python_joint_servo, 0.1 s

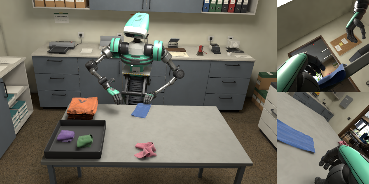R joints 54 41 -59 88 87 -42 -33, 564 -71 79, 15 24 -96, 48 83 29, 26, tips 15 26 125, 21 68 125, 4 68 125, -13 68 122, -28 70 110. L joints 2 48 -62 104 -102 -65 132, 398 142 1, 90 -14 -41, -41 6 -91, 51, tips 15 -14 124, 21 -80 126, 4 -80 126, -12 -80 122, -28 -83 109. Torso joints 286. Base. Camera 2235 295 1012, -89 -11 -44, -14 99 3
right.servo_j([0.951, 0.723, -1.027, 1.534, 1.517, -0.733, -0.583])
right.gripper.move(0.026)
right.move_thumb(0.015, 0.026, 0.125)
right.move_index(0.021, 0.068, 0.125)
right.move_middle(0.004, 0.068, 0.125)
right.move_ring(-0.013, 0.068, 0.122)
right.move_little(-0.028, 0.070, 0.110)
left.servo_j([0.040, 0.841, -1.085, 1.819, -1.779, -1.137, 2.300])
left.gripper.move(0.051)
left.move_thumb(0.015, -0.014, 0.124)
left.move_index(0.021, -0.080, 0.126)
left.move_middle(0.004, -0.080, 0.126)
left.move_ring(-0.012, -0.080, 0.122)
left.move_little(-0.028, -0.083, 0.109)
torso.move(0.286)
base.move(0.000, 0.000, 0.000)

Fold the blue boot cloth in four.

right.servo_j([0.950, 0.723, -1.027, 1.535, 1.517, -0.733, -0.583])
right.gripper.move(0.027)
right.move_ring(-0.013, 0.069, 0.122)
right.move_little(-0.028, 0.070, 0.109)
left.servo_j([0.059, 0.818, -1.087, 1.779, -1.819, -1.160, 2.333])
left.gripper.move(0.043)
left.move_thumb(0.015, -0.016, 0.124)
left.move_index(0.021, -0.078, 0.126)
left.move_middle(0.004, -0.077, 0.126)
left.move_ring(-0.012, -0.078, 0.122)
left.move_little(-0.028, -0.081, 0.109)
